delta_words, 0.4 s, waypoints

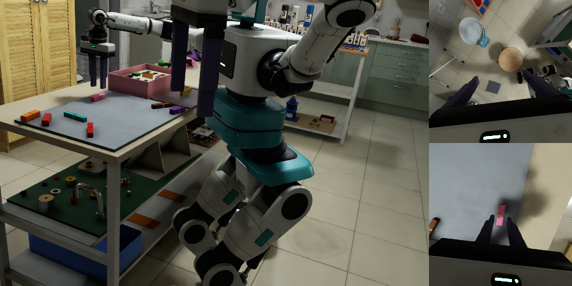R -419 433 1530, 0 100 0, -92 0 40, 35. L -22 184 638, 0 100 0, -38 0 92, 128. Base. Camera 508, 4 38 92, 99 -10 0

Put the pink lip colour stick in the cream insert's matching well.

R left 1 down 42 near 2 tipaway 0 L right 0 B500500500
